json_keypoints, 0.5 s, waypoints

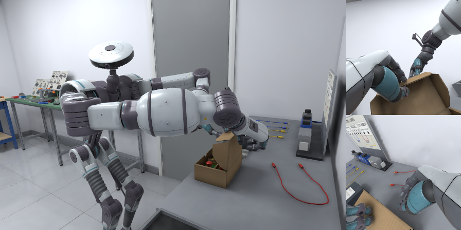R 913 -57 1082, -38 57 -73, 91 36 -20, 10, tips 21 43 154, 30 73 154, 5 74 154. L 809 -6 1088, 83 -37 -41, -42 6 -91, 18, tips 21 -41 152, 28 -76 154, 5 -83 156. Base. Camera 1102 -820 1403, -54 80 -26, 83 55 -5
{"right": {"points": [958.3, -125.0, 1169.6, 899.1, -62.3, 1084.9, 926.4, -51.7, 1078.9], "thumb": [21.1, 43.3, 153.5], "index": [29.9, 73.5, 154.4], "middle": [5.4, 73.7, 154.3]}, "left": {"points": [709.2, 37.8, 1137.1, 801.4, -5.0, 1070.5, 817.4, -7.4, 1105.0], "thumb": [21.2, -41.0, 152.3], "index": [27.6, -75.6, 154.0], "middle": [5.5, -83.5, 156.5]}, "base": [0.0, 0.0, 0.000]}

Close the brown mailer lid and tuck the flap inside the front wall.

{"right": {"points": [930.3, -105.6, 1173.6, 872.8, -42.7, 1087.8, 900.2, -32.1, 1082.3], "thumb": [21.2, 42.9, 153.7], "index": [29.9, 73.6, 154.4], "middle": [5.4, 73.8, 154.3]}, "left": {"points": [716.6, 47.6, 1160.4, 767.8, -4.2, 1062.2, 798.7, -15.0, 1095.0], "thumb": [21.4, -34.2, 153.3], "index": [29.3, -81.4, 154.8], "middle": [6.3, -79.6, 152.5]}, "base": [0.1, 0.1, 0.000]}
